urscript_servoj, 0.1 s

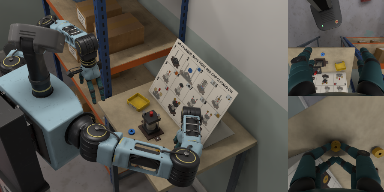R joints 79 64 -96 102 83 -71 -104, 469 -294 19, 5 7 -100, -80 60 0, 18, tips 19 -17 131, 19 17 131, -19 5 126, -19 -6 127. L joints 91 32 -70 131 105 -105 -5, 290 67 231, 0 0 -100, 27 96 0, 112, tips 19 66 131, 19 -66 131, -19 -66 131, -19 66 131. Torso joints 662. Base. Camera -340 -859 1255, 51 51 -69, 71 -70 1
servoj([1.3772, 1.1239, -1.6752, 1.7859, 1.4439, -1.2362, -1.8168]) # right
rq_move(214) # right
set_thumb([0.019, -0.017, 0.131]) # right
set_index([0.019, 0.017, 0.131]) # right
set_middle([-0.019, 0.005, 0.126]) # right
set_ring([-0.019, -0.006, 0.127]) # right
servoj([1.5951, 0.5613, -1.2143, 2.2860, 1.8317, -1.8334, -0.0820]) # left
rq_move(0) # left
set_thumb([0.019, 0.066, 0.131]) # left
set_index([0.019, -0.066, 0.131]) # left
set_middle([-0.019, -0.066, 0.131]) # left
set_ring([-0.019, 0.066, 0.131]) # left
set_torso([0.662])
set_base([0.000, 0.000, 0.0000])

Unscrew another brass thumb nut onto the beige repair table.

servoj([1.3774, 1.1197, -1.6742, 1.7819, 1.4453, -1.2374, -1.8079]) # right
rq_move(248) # right
set_thumb([0.019, -0.001, 0.125]) # right
set_index([0.019, -0.009, 0.119]) # right
set_middle([-0.019, -0.006, 0.121]) # right
set_ring([-0.019, 0.005, 0.121]) # right
set_base([0.000, 0.000, 0.0001])
